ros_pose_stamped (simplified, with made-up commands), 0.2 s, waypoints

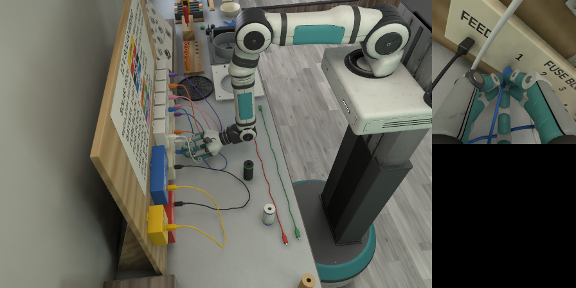R 660 -36 93, 94 0 -34, -10 -95 -29, 15, tips 0 -16 147, 15 -5 147, 9 13 147, -9 13 147, -15 -5 147. Base. Camera 561 767 1059, -1 -65 -76, -100 8 -5
pose: {position: {x: 0.6601, y: -0.0365, z: 0.0927}, orientation: {x: -0.809, y: 0.126, z: -0.566, w: 0.091}}
gripper: {position: 0.0153}
thumb: {thumb_x: 0.0000, thumb_y: -0.0156, thumb_z: 0.1469}
index: {index_x: 0.0147, index_y: -0.0047, index_z: 0.1474}
middle: {middle_x: 0.0093, middle_y: 0.0127, middle_z: 0.1466}
ring: {ring_x: -0.0089, ring_y: 0.0128, ring_z: 0.1471}
little: {little_x: -0.0149, little_y: -0.0050, little_z: 0.1472}
base: {forward: 0.0000, left: 0.0000, turn_left: 0.000}

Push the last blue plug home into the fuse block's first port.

pose: {position: {x: 0.6607, y: -0.0363, z: 0.0922}, orientation: {x: -0.809, y: 0.126, z: -0.567, w: 0.091}}
gripper: {position: 0.0090}
thumb: {thumb_x: 0.0000, thumb_y: -0.0114, thumb_z: 0.1453}
index: {index_x: 0.0087, index_y: -0.0027, index_z: 0.1444}
middle: {middle_x: 0.0066, middle_y: 0.0092, middle_z: 0.1447}
ring: {ring_x: -0.0060, ring_y: 0.0084, ring_z: 0.1441}
little: {little_x: -0.0099, little_y: -0.0035, little_z: 0.1441}
base: {forward: 0.0002, left: 0.0000, turn_left: 0.000}
